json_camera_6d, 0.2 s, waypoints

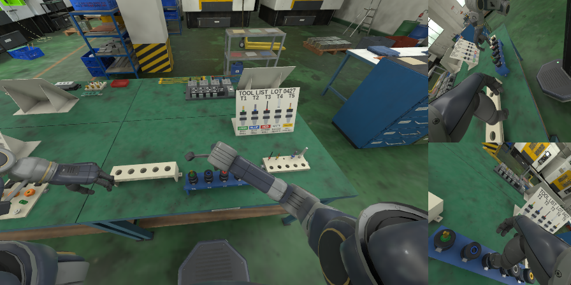R 7 87 641, 0 65 76, -2 -76 65, 51, tips 14 14 124, 24 79 125, 6 79 125, -10 41 65, -21 39 59. L -399 164 498, 0 64 77, -94 26 -22, 40, tips 15 -19 124, 24 -74 125, 7 -74 125, -10 -40 66, -21 -39 60. Base. Camera 743, 0 -64 -77
{"right": {"position": [0.007, 0.087, 0.641], "rotation": [-1.000, 0.015, -0.010, -0.018, -0.763, 0.646], "gripper": 0.051, "thumb": [0.014, 0.014, 0.124], "index": [0.024, 0.079, 0.125], "middle": [0.006, 0.079, 0.125], "ring": [-0.010, 0.041, 0.065], "little": [-0.021, 0.039, 0.059]}, "left": {"position": [-0.399, 0.164, 0.498], "rotation": [0.337, 0.721, -0.606, -0.942, 0.257, -0.217], "gripper": 0.040, "thumb": [0.015, -0.019, 0.124], "index": [0.024, -0.074, 0.125], "middle": [0.007, -0.074, 0.125], "ring": [-0.010, -0.040, 0.066], "little": [-0.021, -0.039, 0.060]}, "base": [0.000, 0.000, 0.000]}

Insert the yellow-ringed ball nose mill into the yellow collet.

{"right": {"position": [0.061, 0.079, 0.660], "rotation": [-0.996, 0.069, -0.054, -0.087, -0.760, 0.644], "gripper": 0.050, "thumb": [0.014, 0.014, 0.124], "index": [0.024, 0.079, 0.125], "middle": [0.006, 0.079, 0.125], "ring": [-0.010, 0.040, 0.066], "little": [-0.021, 0.039, 0.060]}, "left": {"position": [-0.400, 0.164, 0.499], "rotation": [0.337, 0.720, -0.606, -0.942, 0.258, -0.217], "gripper": 0.040, "thumb": [0.015, -0.019, 0.124], "index": [0.024, -0.074, 0.125], "middle": [0.007, -0.074, 0.125], "ring": [-0.010, -0.041, 0.066], "little": [-0.021, -0.039, 0.059]}, "base": [0.000, 0.000, 0.000]}
